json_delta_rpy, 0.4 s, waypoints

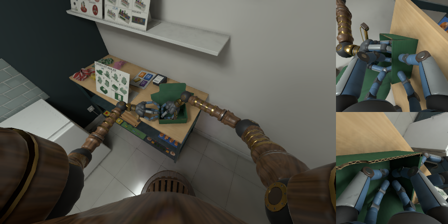R 648 90 32, -8 59 -81, 62 66 42, 24, tips 0 -26 180, 20 -6 176, -5 18 175, -25 0 179. L 640 143 85, 13 -94 -33, -74 13 -66, 59, tips 0 39 179, 39 0 179, 0 -40 179, -39 -1 178. Base. Head 5 55. Camera 107 7 860, 57 5 -82, 9 -100 0

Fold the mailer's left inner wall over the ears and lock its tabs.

{"right": {"position": {"x": -3.4, "y": 15.8, "z": -2.0}, "rotation": {"roll": 0.0, "pitch": 0.1, "yaw": 0.2}, "grip": 0.22, "thumb": {"thumb_x": 0.0, "thumb_y": -0.3, "thumb_z": -0.1}, "index": {"index_x": 13.4, "index_y": 9.2, "index_z": 6.5}, "middle": {"middle_x": 9.7, "middle_y": 19.0, "middle_z": 8.3}, "ring": {"ring_x": 0.3, "ring_y": -0.1, "ring_z": -0.5}}, "left": {"position": {"x": 3.0, "y": -11.8, "z": -2.0}, "rotation": {"roll": -1.1, "pitch": -0.5, "yaw": 0.0}, "grip": 0.31, "thumb": {"thumb_x": 0.0, "thumb_y": 0.7, "thumb_z": -0.3}, "index": {"index_x": 0.1, "index_y": 0.4, "index_z": 0.0}, "middle": {"middle_x": -0.4, "middle_y": -0.1, "middle_z": -0.2}, "ring": {"ring_x": -1.1, "ring_y": 1.8, "ring_z": 0.8}}, "base": {"forward": 0.1, "left": 0.0, "turn_left": 0.0}, "head": {"pan": -0.3, "tilt": 0.1}}
